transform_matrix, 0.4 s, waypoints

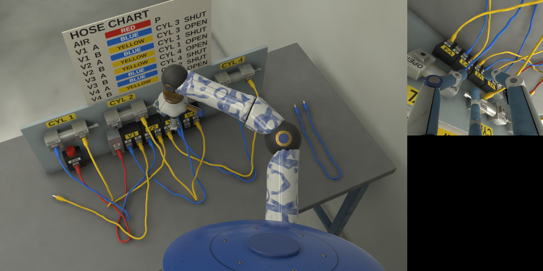R 628 52 222, 25 0 -97, -20 98 -5, 35, tips 0 -26 146, 22 13 147, -22 13 147. Base. Camera -219 315 1387, 52 -23 -82, -42 -91 -1
matrix: -0.948 -0.197 0.249 0.628 -0.203 0.979 0.004 0.052 -0.245 -0.047 -0.968 0.222; gripper: 0.035; thumb: 0.000 -0.026 0.146; index: 0.022 0.013 0.147; middle: -0.022 0.013 0.147
base: 0.000 0.000 0.000

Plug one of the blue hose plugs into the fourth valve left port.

matrix: -0.948 -0.198 0.250 0.628 -0.203 0.979 0.005 0.052 -0.245 -0.046 -0.968 0.222; gripper: 0.036; index: 0.022 0.014 0.146
base: -0.002 -0.086 0.000
